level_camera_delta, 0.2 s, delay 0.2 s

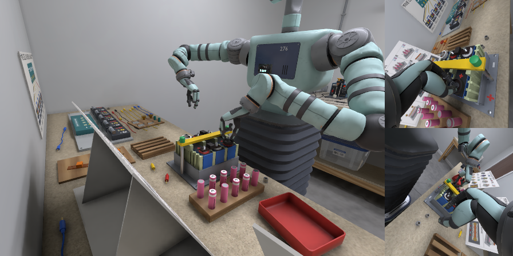R 4 191 818, 0 100 0, 57 0 -82, 14, tips 12 21 104, 13 58 105, 5 37 63. L 131 253 613, 0 100 -1, 100 0 -5, 4, tips 12 -29 104, 13 -53 104, 6 -38 53. Base. Camera 378, 1 34 94, 100 -2 0

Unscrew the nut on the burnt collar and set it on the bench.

R500500499500500500501t500500500i500500500m500499500 L499500498500604499501t500500500i500498500m500500500 B500500500
